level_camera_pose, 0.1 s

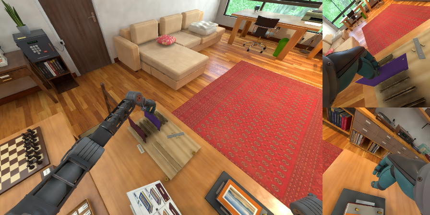R 528 697 -71, -2 100 3, 51 3 -86, 21, tips 15 29 124, 23 65 125, 6 65 125, -10 40 66. L -74 681 552, -3 100 -5, -73 -6 -68, 0, tips 15 -40 124, 24 -52 126, 6 -52 124, -10 -40 63. Base. Camera 817, 0 75 66, 100 0 0
R632674232498600503551503414021t500500500i500500500m500500500r500500500 L482670388497600495427494432000t500500500i500500500m500500500r500500500 B500500500

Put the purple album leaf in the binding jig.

R624672232489599506545510411022r500500499 L482665388t502484494i498510496m500505498r500500498
